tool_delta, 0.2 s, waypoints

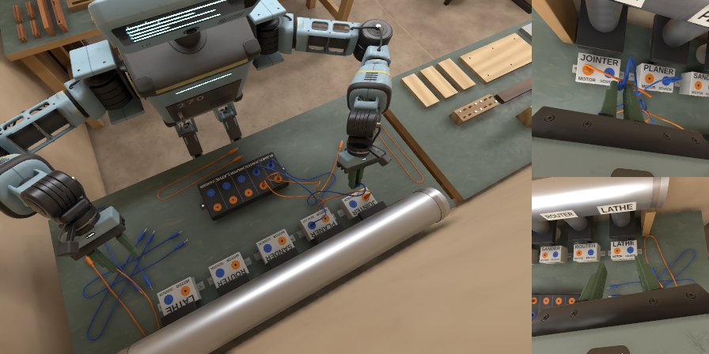R -321 645 59, 37 78 -50, -81 0 -59, 46. L 294 770 303, 13 86 -49, -93 -8 -37, 11. Base. Camera 935, 2 92 39, 100 -2 0

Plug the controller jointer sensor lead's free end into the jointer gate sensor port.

R500499500500500500500 L493481571505515510490 B500500500
